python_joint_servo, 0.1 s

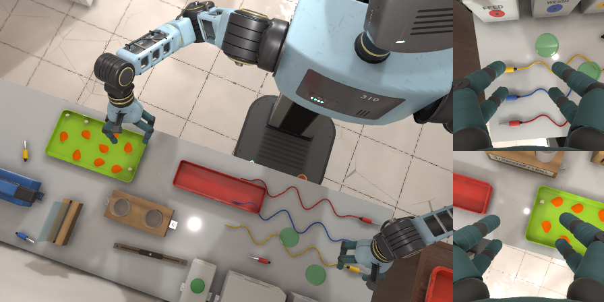R joints -33 28 57 128 66 -97 59, 307 -470 167, 44 13 -89, 29 -96 0, 66, tips 19 -39 124, 19 43 129, -19 43 129, -19 -43 128. L joints 25 50 -36 130 -138 94 -43, 439 199 146, 37 -4 -93, -9 -100 0, 53, tips 18 35 131, 19 -34 131, -19 -34 131, -19 35 131. Torso joints 742. Base. Camera 453 -163 1136, -19 -5 -98, -32 95 1
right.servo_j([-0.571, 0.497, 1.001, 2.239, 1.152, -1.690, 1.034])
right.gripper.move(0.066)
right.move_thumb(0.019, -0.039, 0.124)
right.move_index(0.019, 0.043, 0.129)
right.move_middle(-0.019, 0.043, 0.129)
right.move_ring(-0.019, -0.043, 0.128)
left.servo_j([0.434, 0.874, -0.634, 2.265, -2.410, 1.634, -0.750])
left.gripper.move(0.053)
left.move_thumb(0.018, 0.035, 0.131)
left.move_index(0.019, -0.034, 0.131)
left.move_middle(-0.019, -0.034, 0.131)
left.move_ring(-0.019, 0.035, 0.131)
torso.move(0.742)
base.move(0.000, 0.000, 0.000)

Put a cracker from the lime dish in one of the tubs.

right.servo_j([-0.566, 0.492, 0.959, 2.195, 1.120, -1.644, 1.003])
right.gripper.move(0.041)
right.move_thumb(0.019, -0.026, 0.111)
right.move_index(0.019, 0.028, 0.112)
right.move_middle(-0.019, 0.028, 0.112)
right.move_ring(-0.019, -0.028, 0.112)
left.move_index(0.019, -0.035, 0.131)
